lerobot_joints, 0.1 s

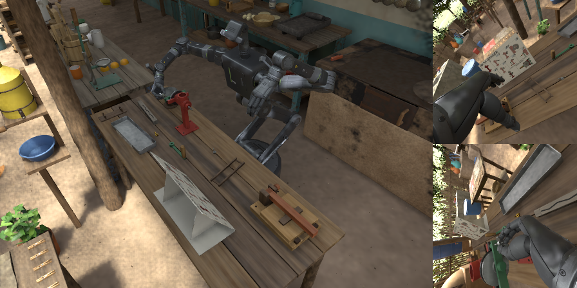R joints 103 75 -101 105 -31 34 -124, 518 -209 203, -1 100 1, 77 1 -64, 8, tips 16 33 125, 24 58 125, 7 55 125, -10 43 56, -22 42 51. L joints 41 114 7 101 114 -86 13, 352 454 397, 0 0 -100, -100 0 0, 96, tips 15 12 123, 21 -106 124, 4 -106 125, -13 -107 122, -28 -104 102. Torso joints 183. Base. Camera 1113 1246 1171, -41 -62 -67, -81 59 -5
{"right_j1.pos": 103.0, "right_j2.pos": 75.4, "right_j3.pos": -100.6, "right_j4.pos": 104.9, "right_j5.pos": -31.4, "right_j6.pos": 33.7, "right_j7.pos": -123.8, "right_grip.pos": 8, "right_thumb_x.pos": 15.9, "right_thumb_y.pos": 33.5, "right_thumb_z.pos": 124.6, "right_index_x.pos": 23.8, "right_index_y.pos": 58.0, "right_index_z.pos": 125.2, "right_middle_x.pos": 6.7, "right_middle_y.pos": 55.2, "right_middle_z.pos": 125.1, "right_ring_x.pos": -10.1, "right_ring_y.pos": 43.1, "right_ring_z.pos": 55.9, "right_little_x.pos": -21.8, "right_little_y.pos": 41.8, "right_little_z.pos": 50.6, "left_j1.pos": 40.7, "left_j2.pos": 114.3, "left_j3.pos": 7.3, "left_j4.pos": 101.1, "left_j5.pos": 114.0, "left_j6.pos": -86.5, "left_j7.pos": 13.3, "left_grip.pos": 100, "left_thumb_x.pos": 15.1, "left_thumb_y.pos": 12.0, "left_thumb_z.pos": 123.1, "left_index_x.pos": 21.1, "left_index_y.pos": -105.7, "left_index_z.pos": 124.2, "left_middle_x.pos": 4.0, "left_middle_y.pos": -106.2, "left_middle_z.pos": 125.3, "left_ring_x.pos": -12.5, "left_ring_y.pos": -106.9, "left_ring_z.pos": 121.5, "left_little_x.pos": -28.1, "left_little_y.pos": -104.4, "left_little_z.pos": 102.2, "t1.pos": 182.6, "forward.pos": 0.0, "left.pos": 0.0, "turn_left.pos": 0.0}

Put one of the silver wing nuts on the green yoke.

{"right_j1.pos": 103.1, "right_j2.pos": 73.8, "right_j3.pos": -101.4, "right_j4.pos": 106.2, "right_j5.pos": -33.1, "right_j6.pos": 30.6, "right_j7.pos": -121.7, "right_grip.pos": 0, "right_thumb_x.pos": 17.1, "right_thumb_y.pos": 45.3, "right_thumb_z.pos": 120.9, "right_index_x.pos": 22.0, "right_index_y.pos": 51.6, "right_index_z.pos": 123.3, "right_middle_x.pos": 6.2, "right_middle_y.pos": 50.7, "right_middle_z.pos": 123.0, "right_ring_x.pos": -10.4, "right_ring_y.pos": 42.5, "right_ring_z.pos": 56.2, "right_little_x.pos": -21.4, "right_little_y.pos": 41.8, "right_little_z.pos": 50.6, "left_j1.pos": 40.7, "left_j2.pos": 114.3, "left_j3.pos": 7.3, "left_j4.pos": 101.1, "left_j5.pos": 114.0, "left_j6.pos": -86.5, "left_j7.pos": 13.3, "left_grip.pos": 100, "left_thumb_x.pos": 15.0, "left_thumb_y.pos": 12.0, "left_thumb_z.pos": 123.1, "left_index_x.pos": 21.1, "left_index_y.pos": -105.6, "left_index_z.pos": 124.2, "left_middle_x.pos": 4.0, "left_middle_y.pos": -106.2, "left_middle_z.pos": 125.3, "left_ring_x.pos": -12.6, "left_ring_y.pos": -106.9, "left_ring_z.pos": 121.5, "left_little_x.pos": -28.2, "left_little_y.pos": -104.4, "left_little_z.pos": 102.2, "t1.pos": 182.6, "forward.pos": 0.1, "left.pos": 0.2, "turn_left.pos": 0.0}
